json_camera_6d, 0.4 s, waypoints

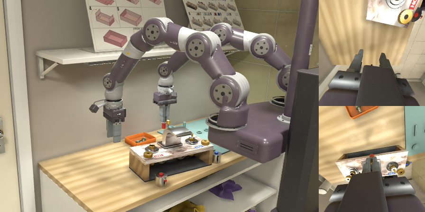R 21 57 1536, -4 95 30, 85 -12 52, 8. L -179 120 1352, -4 96 29, 52 26 -81, 50. Base. Camera 686, 4 -96 -29
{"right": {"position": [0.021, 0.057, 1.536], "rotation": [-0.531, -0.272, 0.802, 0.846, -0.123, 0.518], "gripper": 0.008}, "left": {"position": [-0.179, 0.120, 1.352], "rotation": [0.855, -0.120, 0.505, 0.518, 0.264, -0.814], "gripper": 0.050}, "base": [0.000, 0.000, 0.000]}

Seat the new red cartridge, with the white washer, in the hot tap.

{"right": {"position": [-0.029, 0.090, 1.422], "rotation": [-0.532, -0.267, 0.803, 0.845, -0.119, 0.521], "gripper": 0.005}, "left": {"position": [-0.179, 0.120, 1.353], "rotation": [0.855, -0.120, 0.505, 0.518, 0.264, -0.814], "gripper": 0.050}, "base": [0.000, 0.000, 0.000]}
